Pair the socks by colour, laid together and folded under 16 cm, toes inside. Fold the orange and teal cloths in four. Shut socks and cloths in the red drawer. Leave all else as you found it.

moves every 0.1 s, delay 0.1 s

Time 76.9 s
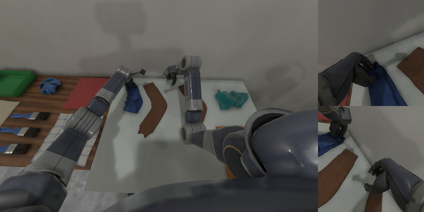C557 R518628378499600502458498591036t515521624i521572626m504572625r487573622l473575610e537619290 L451650389500600500529500404018t515469624i521437625m504435625r487437622l472435609e435591288 E483557

L500503495t500499501i500504500m500505500r500503500l500503500
Lt500501502m500504501
L500502495t499503502i500502501m500504501r500503500l500503500
Lt500501501i500501500m500501500r500503500l500503500
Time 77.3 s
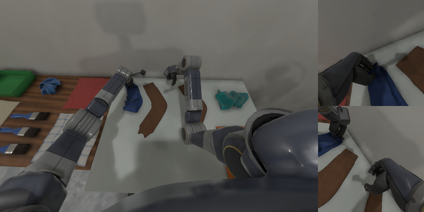C557 R518628378499600502458498591036t515521624i521572626m504572625r487573622l473575610e537619290 L451650388500600500529500404007t515463623i521441625m504440625r487441622l472439609e434592287 E483557

L499503495t501495499i500504499m500503499r500506500l500505500
L499503495t500500501i500503500m500504500r500504500
Lt500499501i500504500m500505500r500506500l500505500
Lt499499501i500505500m500505500r500506500l500505500
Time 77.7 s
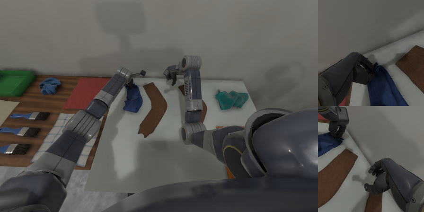C557 R518628378499600502458498591036t515521624i521572626m504572625r487573622l473575610e537619290 L451650387500600500529500404003t516461623i521442626m504443625r487446622l472444609e434593286 E483557

Lt500497500i500507499m500506499r500506499l500505500
Lt500495500i500508499m500507499l501504500
Lt500497500i500508498m500507499
Lt500495498i499505498m500503498
